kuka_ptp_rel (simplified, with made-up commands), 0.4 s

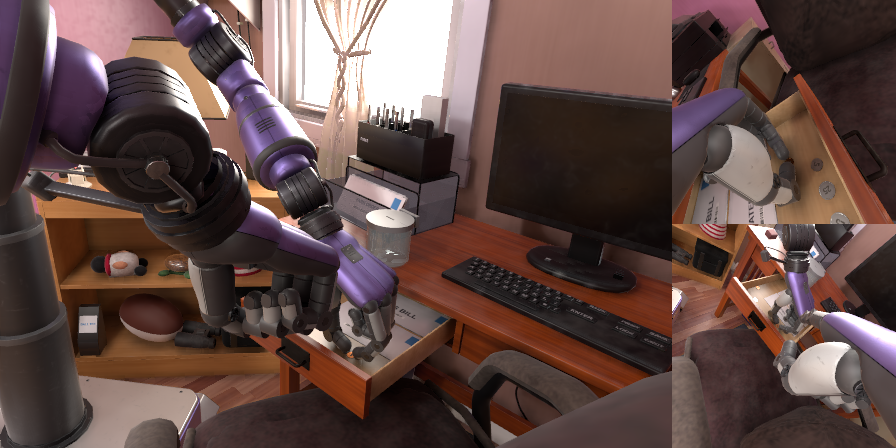R joints 51 59 -78 97 86 -41 -44, 658 -401 228, 5 -10 -99, 34 94 -8, 0, tips 57 136 165, 47 251 169, 9 70 112, -17 66 103, -39 66 96. L joints 43 4 -84 51 19 -28 44, 767 -64 4, 5 -3 -100, -84 54 -6, 0, tips 30 -64 196, 31 -99 199, 11 -76 129, -17 -70 116, -37 -68 104. Torso joints 697. Camera 792 -865 622, -8 92 -39, 99 11 4

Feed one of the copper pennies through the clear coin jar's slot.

R: GRIP(0.4)
L: PTP_REL {A1 -0.01, A2 0.03, A3 0.01, A4 0.06, A5 -0.05, A6 -0.03, A7 0.03}
L: SET_thumb({thumb_x -0.1, thumb_y 0.0, thumb_z -1.5})
L: SET_index({index_x -0.5, index_y -0.6, index_z -1.6})
L: SET_middle({middle_x 1.2, middle_y 1.4, middle_z -6.5})
L: SET_ring({ring_x -0.1, ring_y -0.3, ring_z -6.6})
L: SET_little({little_x 0.2, little_y -1.0, little_z -4.6})
